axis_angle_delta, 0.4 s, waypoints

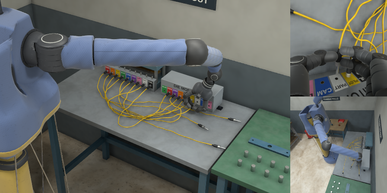R 720 -626 36, -2 42 -91, 13 90 41, 3, tips 0 -13 158, 15 11 160, -15 14 159. Base. Camera -1209 -1219 1414, 76 35 -55, 41 -91 0

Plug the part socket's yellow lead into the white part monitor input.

position: 1.2 -0.1 -0.1; rotation: -0.19 -0.90 -0.38 2.6; gripper: 0.0; thumb: 0.0 1.7 -1.2; index: 0.0 -1.5 -0.8; middle: 0.0 -1.6 -0.8
base: 0.0 0.0 0.0
